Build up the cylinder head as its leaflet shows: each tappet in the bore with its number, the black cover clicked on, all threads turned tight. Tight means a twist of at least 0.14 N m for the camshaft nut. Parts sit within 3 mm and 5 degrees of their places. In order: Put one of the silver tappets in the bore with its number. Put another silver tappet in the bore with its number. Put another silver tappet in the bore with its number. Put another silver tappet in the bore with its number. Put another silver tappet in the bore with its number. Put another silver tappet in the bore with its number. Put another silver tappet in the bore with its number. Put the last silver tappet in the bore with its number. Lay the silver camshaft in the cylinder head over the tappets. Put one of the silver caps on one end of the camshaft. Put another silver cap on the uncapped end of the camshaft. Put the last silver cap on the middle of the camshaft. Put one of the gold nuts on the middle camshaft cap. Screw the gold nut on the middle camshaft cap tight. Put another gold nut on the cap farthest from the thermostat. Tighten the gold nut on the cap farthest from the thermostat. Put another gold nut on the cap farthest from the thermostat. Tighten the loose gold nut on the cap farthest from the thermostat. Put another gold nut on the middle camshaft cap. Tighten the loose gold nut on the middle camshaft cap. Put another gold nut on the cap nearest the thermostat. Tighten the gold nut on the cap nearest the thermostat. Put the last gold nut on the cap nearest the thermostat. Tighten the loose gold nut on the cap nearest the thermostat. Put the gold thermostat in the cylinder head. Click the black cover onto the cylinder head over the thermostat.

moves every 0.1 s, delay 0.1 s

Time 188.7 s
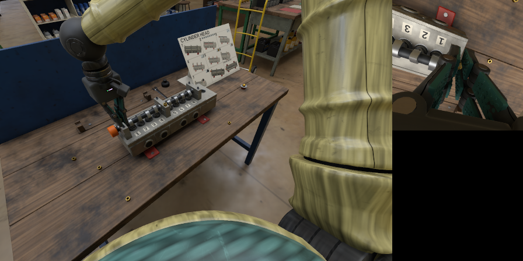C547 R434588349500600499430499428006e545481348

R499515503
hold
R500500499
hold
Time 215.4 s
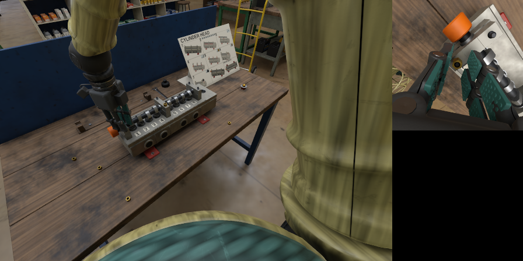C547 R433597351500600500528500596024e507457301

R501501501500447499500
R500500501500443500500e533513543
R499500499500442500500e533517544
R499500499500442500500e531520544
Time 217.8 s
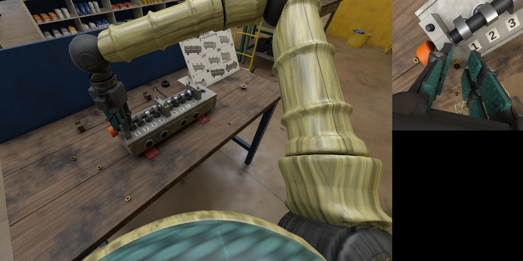C547 R433597351500600500600500506024e550518373

Re501506503
R500500500500498500500
hold
R499501500500500500476
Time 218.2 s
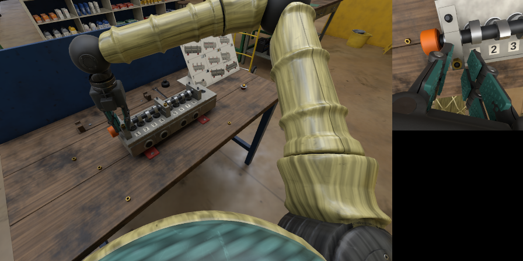C547 R433597351500600500596500527024e550520374

R500500499
hold
hold
R500499500500502500500
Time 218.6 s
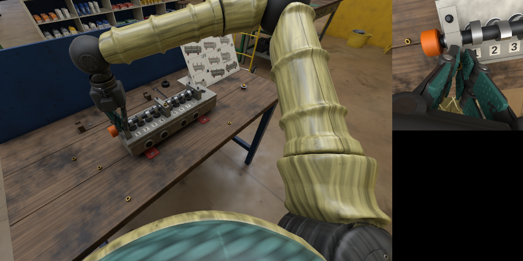C547 R433597351500600500596500527007e550520374

R500499500500518500500
R500499500500538500500e498485493
R500499500500549500500e497482491
R500499500500553500500e497480490
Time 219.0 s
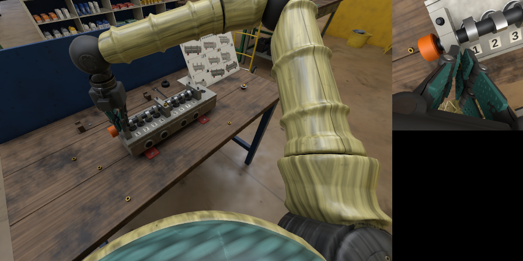C547 R433597351500600500600500499006e550517372

R500499500500552500500
R500499500500552500500e496478488
R500499500500553500500
R500499500500554500500e495477486
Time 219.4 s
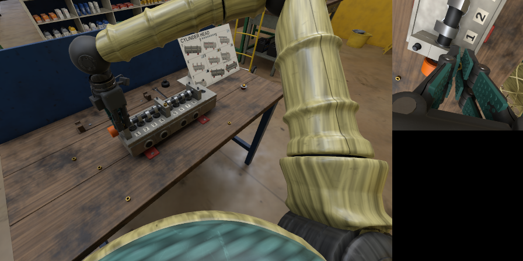C547 R433597351500600500569500428006e548508368

R500499500500554500500
R500499500500554500500e493475483
R500499500500555500500
R500499500500555501500e492473479
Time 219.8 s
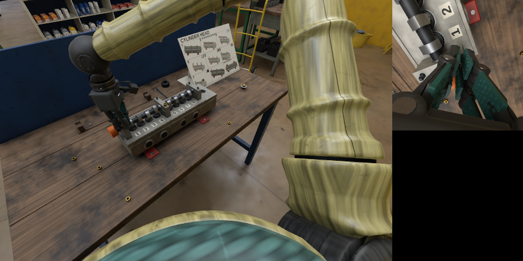C547 R433597351500600500494500400006e545497361

R500499500500555501500
R500499500500555500500e488472475
R500499499500555500500
R500499499500555500500e485471471
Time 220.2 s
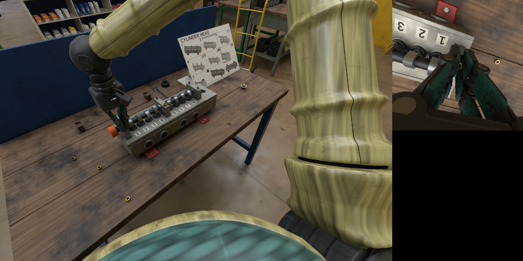C547 R433597351500600500416500446006e539482348

R500499499500554500500
R500499499500555500500e481472467
R500499499500551500500
R500499499500543500500
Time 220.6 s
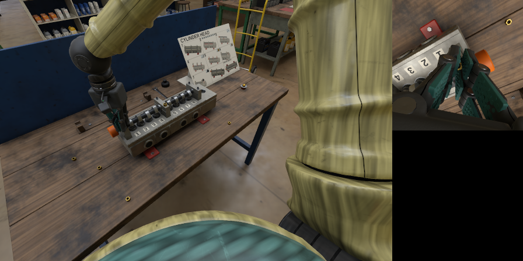C547 R433598351500600500401500516006e533473338

R500499499500534500500e486485476
R500499499500525500500
R500498499500516500500
R500498499500508500500
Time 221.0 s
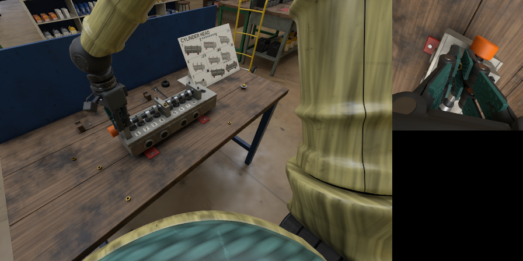C547 R433597351500600500424500565006e526466326

hold
hold
R500498499500495500500
R500498499500490500518
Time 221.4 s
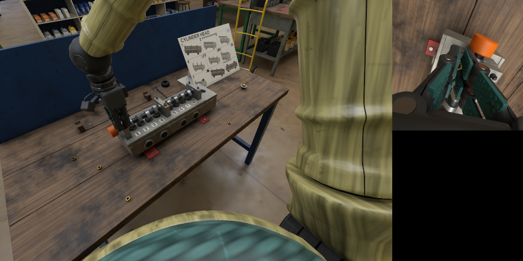C547 R433598351500600500426500567006e526465326

R500499499500491500500
hold
hold
R499498500
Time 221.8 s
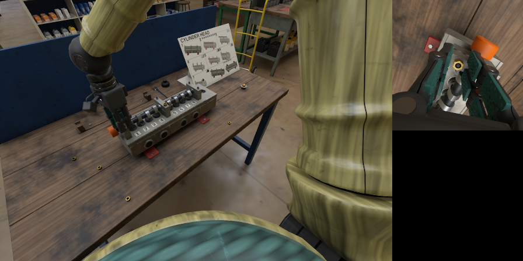C547 R433597351500600500420500560024e526466327

R499491500500499500500e506499501
R498484498500496500500e510499501
R493484495500485500500e509502506
R487487491500474500500e506508513
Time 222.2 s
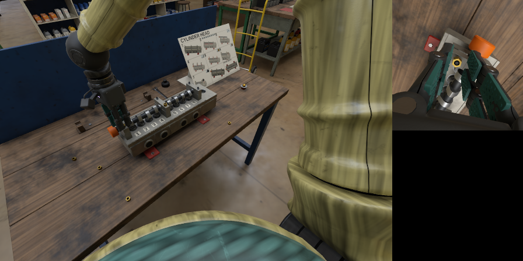C547 R433594350500600500419500558024e529466328

R484493490500469500500e502512518
R484498489500467500503e499515519
R484501488500467500500e496516520
R484502488500467500504e495517519
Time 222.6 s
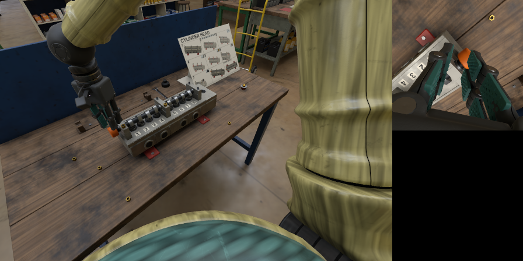C547 R426590346500600500402500517024e530471334

R483503489500467500500e493518519
R483504489500466500500e492519519
R484505489500467500500e490519518
R484507488500467500500e489519517
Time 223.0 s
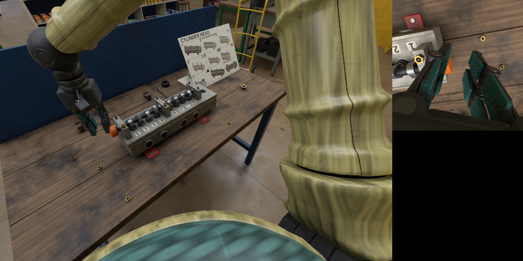C547 R419591341500600499406500467028e527478343

R484510488500467500503e487520517
R484513489501467500503e486521516
R483518489500467500500e483524516
R484524489500467500500e481526517
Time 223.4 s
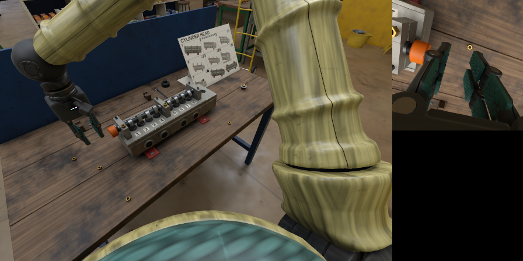C547 R412595336500600500434500425031e521487350

R485536489500469500500e477529517
R486548490500472500500e474533516
R490553494500481501500e476531513
R495551497500491501500e480525510
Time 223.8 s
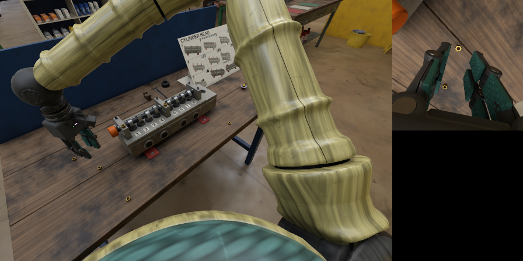C547 R406611332501600499475500403031e511500357

R500540498e485518506
R501529499e490513504
R501515500e495507502
R500505500
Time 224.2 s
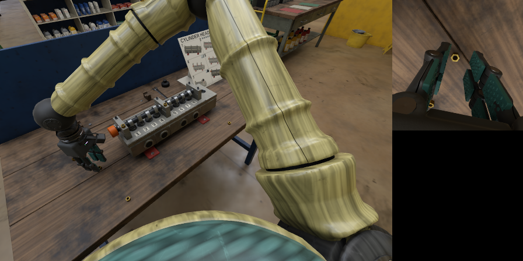C547 R405630331500600499483499401031e504509361

hold
hold
R500501500500506500497
R499503501500512500500
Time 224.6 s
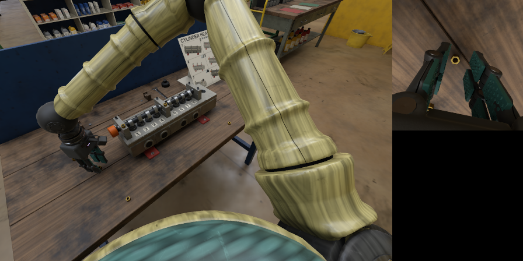C547 R404630331500600499479499402031e503509360

R499503501500515500500
R499503501501515500500e495496495
R499503501501515500500
R499504501500514500494
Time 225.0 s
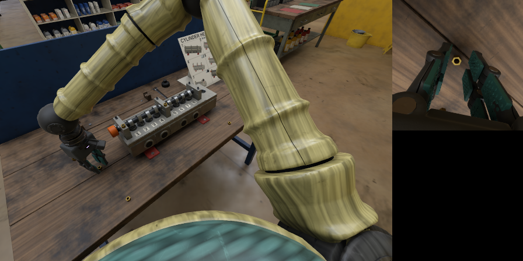C547 R404632331500600500458500409028e501507358

R499507500500508500500
R500510500500503500500
R500507500
hold
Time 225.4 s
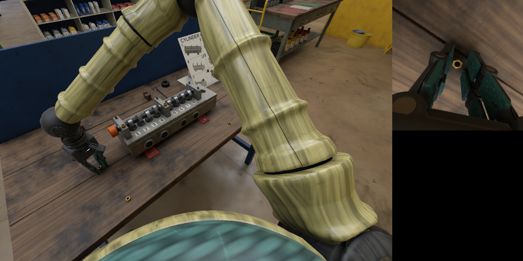C547 R404635331500600500451500413022e499507357

hold
R500500500500500500478
hold
hold
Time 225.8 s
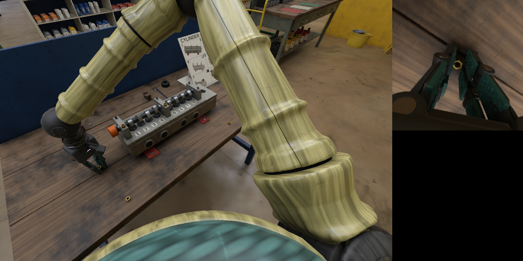C547 R404635331500600500451500413008e499507357

hold
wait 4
R501500499
hold
hold
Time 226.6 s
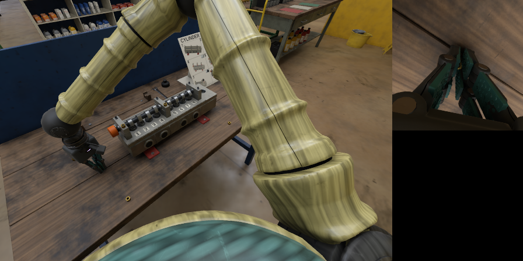C547 R404635331500600500451500413006e499507357

hold
R500490500
R500479500e509492499
R500467500500499500500e514488499
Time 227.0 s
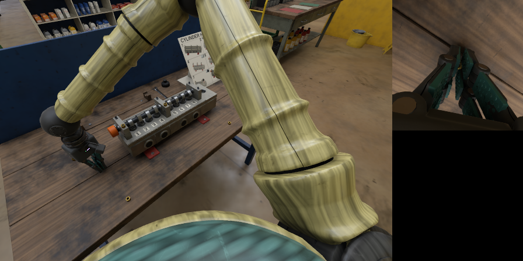C547 R404632331500600500451500413006e500506357

R501459501500496500500e518485497
R503452504500488500500e524486500
R505449507500480499500e528491504
R506455511500473499500e528498508
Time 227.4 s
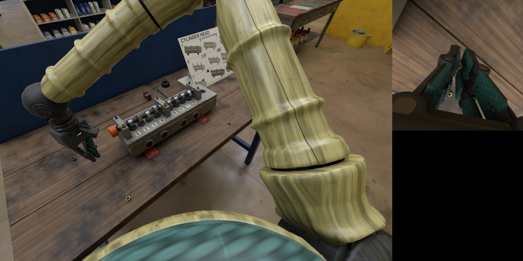C547 R405614333500600500462500407006e508500356

R507467512500469499500e524505511
R507476512500468499500e521509512
R507481512500468500500e519511512
R508485513500468500500e517512512
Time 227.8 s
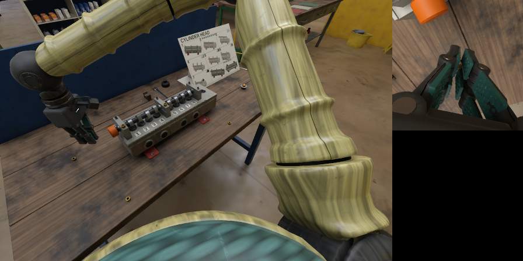C547 R408600338500600500507500400006e519501360

R508488513500467499500e515513512
R507490512500468499500e514514511
R507492512501468500500e513514510
R508493512501468500500e513513510
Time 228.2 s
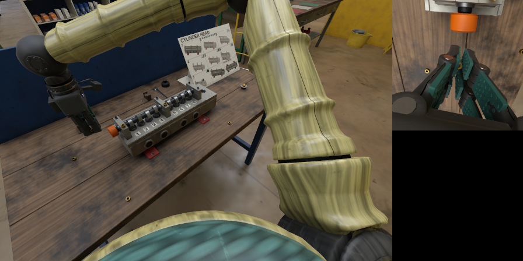C547 R411594343500600500554500416006e526507365

R508494512500468499500e512513510
R508495512500468499500e512514509
R507495512501467500500e512514508
R508495512501467500500e512513508
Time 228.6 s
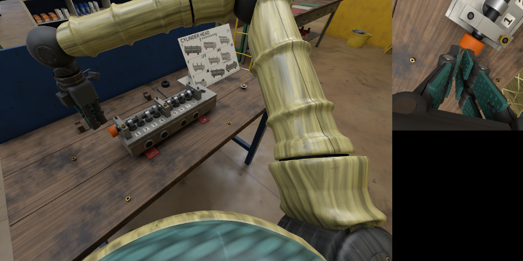C547 R415591349500600500590500457006e533514370

R508495512500468499500e511513508
R507495512500468499500e510513507
R507497512500468500500e511514507
R508497512500468500500e510512506
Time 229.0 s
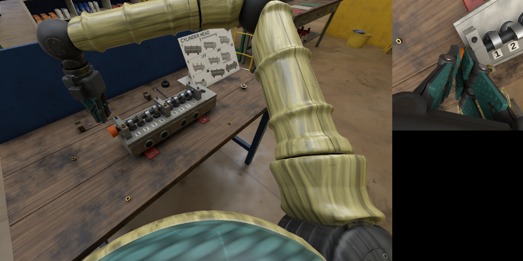C547 R418590354500600500600500499006e537519373

R508497512501468499500e510512506
R507498512501468500500e509513506
R507502511500469500500e509513505
R506509509500477499500e506513505
